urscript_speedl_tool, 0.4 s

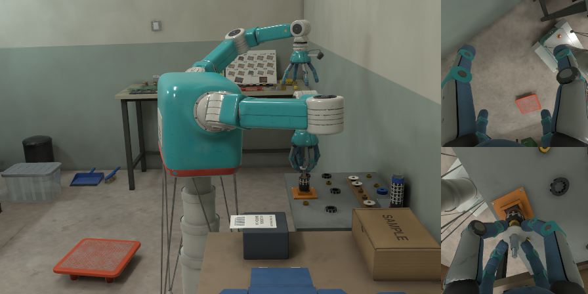R 254 489 1438, -1 100 0, 29 0 -96, 30, tips 0 -21 123, 21 0 123, 0 22 123, -22 0 123. L 323 288 1962, 0 100 0, 19 0 -98, 126, tips 0 73 123, 73 0 123, 0 -73 123, -73 0 123. Base. Camera 583, -1 28 96, 100 4 0

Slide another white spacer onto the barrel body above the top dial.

speedl(in_tool([0.000, 0.000, 0.065, 0.00, 0.00, 0.00]), a=5) # right
rq_move(225) # right
set_thumb([0.000, 0.000, 0.000]) # right
set_index([0.000, 0.000, 0.000]) # right
set_middle([0.000, 0.000, 0.000]) # right
set_ring([0.000, 0.000, 0.000]) # right
speedl(in_tool([0.000, 0.000, 0.000, 0.00, 0.00, 0.00]), a=5) # left
rq_move(0) # left
set_thumb([0.000, 0.000, 0.000]) # left
set_index([0.000, 0.000, 0.000]) # left
set_middle([0.000, 0.000, 0.000]) # left
set_ring([0.000, 0.000, 0.000]) # left
set_base([0.000, 0.000, 0.000])
